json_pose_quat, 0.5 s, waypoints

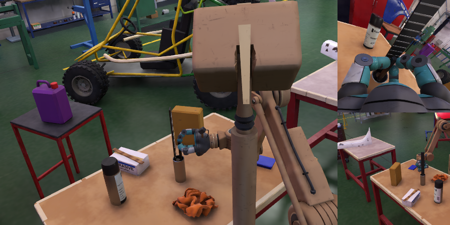R 482 405 175, -12 99 -1, 99 12 0, 13, tips 0 -19 109, 14 8 110, -13 8 110. Camera -568 233 891, 87 17 -47, 13 -99 -11
{"arm": {"position": [0.482, 0.405, 0.175], "rotation": [0.527, -0.471, -0.533, -0.466], "gripper": 0.013, "thumb": [0.000, -0.019, 0.109], "index": [0.014, 0.008, 0.110], "middle": [-0.013, 0.008, 0.110]}}

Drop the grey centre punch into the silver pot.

{"arm": {"position": [0.482, 0.400, 0.168], "rotation": [0.526, -0.471, -0.533, -0.465], "gripper": 0.001, "thumb": [0.000, -0.014, 0.106], "index": [0.009, 0.005, 0.105], "middle": [-0.008, 0.004, 0.105]}}
